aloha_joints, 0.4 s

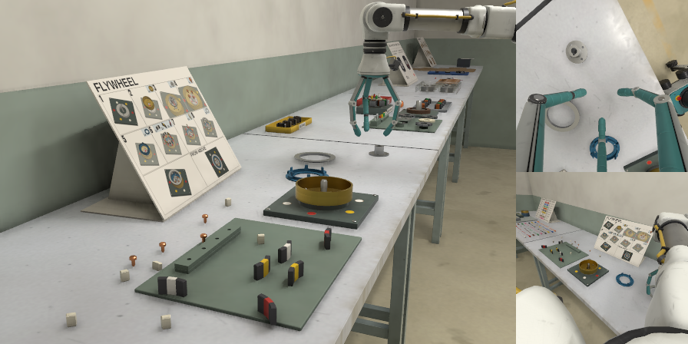R joints 123 82 -113 103 94 -92 -96, 507 -550 88, 0 1 -100, -45 89 1, 70, tips 0 -41 199, 36 21 199, -36 21 199. Torso joints 258. Base. Camera 208 857 356, 39 -88 -26, -91 -41 0
[2.148, 1.426, -1.965, 1.795, 1.647, -1.614, -1.679, 0.40, 0.000, -0.041, 0.199, 0.036, 0.021, 0.199, -0.036, 0.021, 0.199, 0.258, 0.000, 0.000, 0.000]

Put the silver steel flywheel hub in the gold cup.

[2.097, 1.427, -1.952, 1.574, 1.623, -1.593, -2.082, 0.40, 0.000, -0.042, 0.199, 0.036, 0.021, 0.199, -0.036, 0.021, 0.199, 0.262, 0.000, 0.000, 0.000]
